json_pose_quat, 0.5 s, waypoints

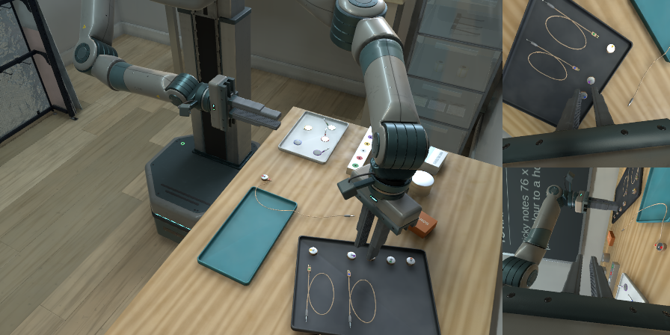R 396 496 143, 1 100 0, 0 0 -100, 16. L 563 785 41, 1 -2 -100, -51 -86 1, 22. Camera 1120 831 721, -65 -36 -67, -48 88 0
{"right": {"position": [0.396, 0.496, 0.143], "rotation": [0.706, -0.708, 0.004, -0.004], "gripper": 0.016}, "left": {"position": [0.563, 0.785, 0.041], "rotation": [0.007, 0.964, -0.266, 0.006], "gripper": 0.022}}

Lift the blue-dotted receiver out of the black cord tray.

{"right": {"position": [0.385, 0.497, 0.144], "rotation": [0.707, -0.708, 0.002, -0.002]}, "left": {"position": [0.565, 0.792, 0.036], "rotation": [0.000, 0.953, -0.303, -0.002]}}
